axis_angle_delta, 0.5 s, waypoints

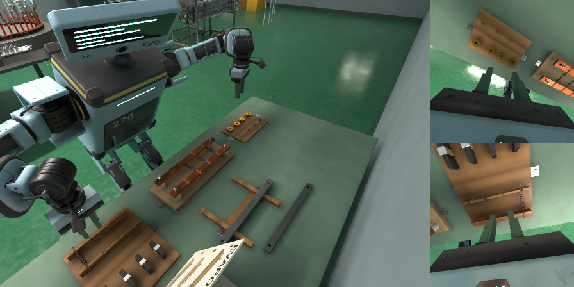R 403 -374 100, 0 1 -100, -1 -100 -1, 26. L 384 375 185, 0 0 -100, 25 -97 0, 40. Base. Camera 879 -412 674, -48 59 -65, 78 62 -2

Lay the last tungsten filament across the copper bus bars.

right position: -0.3 -5.8 -4.0; rotation: -0.96 -0.28 0.01 0.2
left position: 0.0 0.0 0.0
